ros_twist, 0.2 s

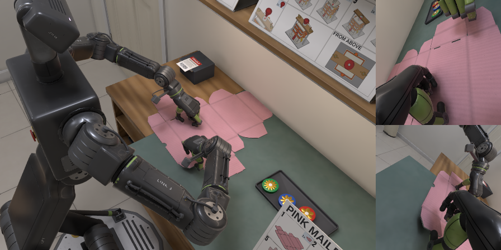R 373 -118 830, 0 14 -99, -1 99 14, 29, tips 17 15 110, 17 73 107, 6 44 74, -10 40 66, -21 39 60. L 469 66 798, 1 1 -100, -52 86 0, 21, tips 16 -21 106, 17 -70 107, 6 -44 74, -10 -40 66, -21 -39 59. Base. Camera -70 -857 1893, 35 60 -72, 86 -51 -1

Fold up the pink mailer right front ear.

right_twist: {linear: {x: -0.004, y: 0.107, z: 0.068}, angular: {x: 0.00, y: 0.00, z: 0.00}}
right_gripper: {position: 0.018}
right_thumb: {thumb_x: 0.003, thumb_y: 0.014, thumb_z: -0.006}
right_index: {index_x: 0.000, index_y: 0.000, index_z: 0.000}
right_middle: {middle_x: 0.000, middle_y: 0.000, middle_z: 0.000}
right_ring: {ring_x: 0.000, ring_y: 0.000, ring_z: 0.000}
right_little: {little_x: 0.000, little_y: 0.000, little_z: 0.000}
left_twist: {linear: {x: -0.002, y: 0.000, z: 0.002}, angular: {x: 0.00, y: 0.00, z: 0.00}}
left_gripper: {position: 0.025}
left_thumb: {thumb_x: 0.000, thumb_y: 0.000, thumb_z: 0.000}
left_index: {index_x: -0.005, index_y: -0.005, index_z: 0.000}
left_middle: {middle_x: 0.000, middle_y: 0.000, middle_z: 0.000}
left_ring: {ring_x: 0.000, ring_y: 0.000, ring_z: 0.000}
left_little: {little_x: 0.000, little_y: 0.000, little_z: 0.000}
cmd_vel: {linear: {x: 0.000, y: 0.000}, angular: {z: 0.00}}
